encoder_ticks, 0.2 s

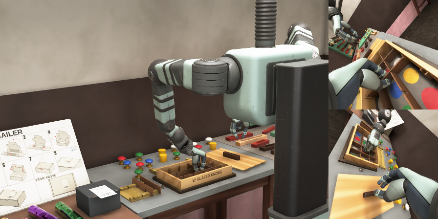R joints 124 46 1 114 -12 -2 -91, 420 -260 909, -2 0 -100, 62 78 -1, 13, tips 13 26 104, 20 52 105, 5 52 105, -8 34 55. L joints 92 -4 14 85 -27 -4 -82, 414 -26 805, -2 -6 -100, -2 100 -6, 1, tips 12 -30 104, 17 -44 106, 5 -44 105, -8 -36 47. Torso joints 824. Base. Camera -892 1041 1451, 80 -55 -22, -57 -82 -3
3457,2574,2064,3350,1916,2022,1016,13,13,26,104,20,52,105,5,52,105,-8,34,55,3099,2000,2202,3010,1741,2004,1120,1,12,-30,104,17,-44,106,5,-44,105,-8,-36,47,824,0,0,2048

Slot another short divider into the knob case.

3457,2574,2064,3350,1916,2022,1016,13,13,27,104,20,52,105,5,53,105,-8,34,55,3098,2000,2202,3010,1740,2004,1120,8,12,-26,104,15,-50,106,5,-50,105,-8,-36,48,824,0,0,2048
